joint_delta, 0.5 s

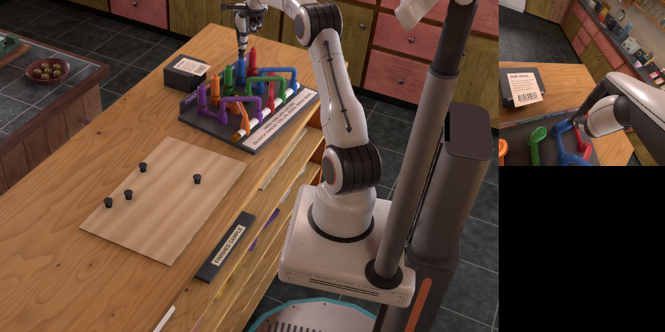R joints 58 43 66 -18 39 1, 495 -684 184, 0 -2 -100, 43 -90 2, 0, tips 21 56 177, 23 74 179, 9 62 105, -14 57 93, -30 55 84. Torso joints 575. Base. Camera 84 1125 1234, 15 -74 -65, -97 -23 5

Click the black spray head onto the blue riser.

R502510501509487494500t500504499i501495498m500500496r500501496l501500496 B500500500
